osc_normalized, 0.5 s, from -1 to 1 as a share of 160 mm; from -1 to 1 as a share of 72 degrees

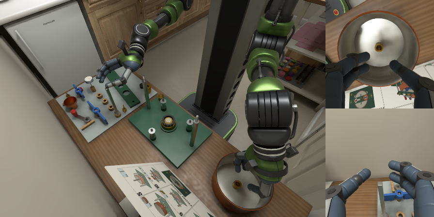R 571 -83 1008, 98 -1 -17, -1 -100 0, 31, tips 0 -24 145, 12 23 147, -12 23 147. L 473 431 913, 0 0 -100, 51 86 0, 34, tips 0 26 146, 12 -25 147, -12 -25 147. Base. Camera 725 387 1429, -39 -46 -80, -72 70 -4

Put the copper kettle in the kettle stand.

[0.000, 0.000, 0.000, 0.000, 0.000, 0.000, 0.52, 0.000, 0.000, 0.000, 0.000, 0.000, 0.000, 0.000, 0.000, 0.000, -0.013, 0.005, -0.415, 0.007, 0.008, 0.000, 0.46, 0.000, 0.000, 0.000, 0.000, 0.000, 0.000, 0.000, 0.000, 0.000, 0.000, 0.000, 0.000]
